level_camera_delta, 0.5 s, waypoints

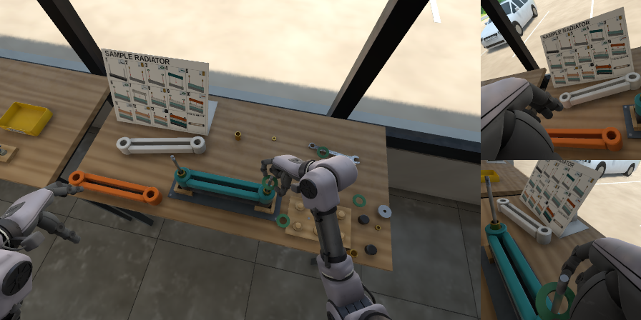R 92 668 247, -34 91 -23, -42 6 90, 24, tips 15 19 109, 23 74 110, 5 44 67, -12 42 59, -27 39 53. L -382 538 123, 19 98 6, 30 0 -95, 96, tips 15 12 123, 26 -105 124, 5 -106 125, -16 -106 122, -40 -102 103. Base. Head -17 64. Camera 873, 0 90 44, 100 0 0

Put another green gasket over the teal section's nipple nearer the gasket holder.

R501571501500500500485t501507499i499493498m500501497r500501498l500501498 L500500500 B500500500 E500500
